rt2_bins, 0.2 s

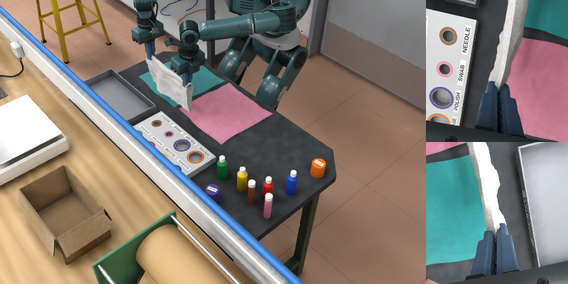R 557 1 173, 5 9 -100, 100 0 5, 2. L 558 217 171, 5 -9 -100, -100 1 -5, 2. Base. Camera 1345 1301 1212, -45 -55 -71, -76 65 -1

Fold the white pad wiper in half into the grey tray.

0 141 112 129 128 116 128 250 141 112 129 128 116 128 250 128 128 128
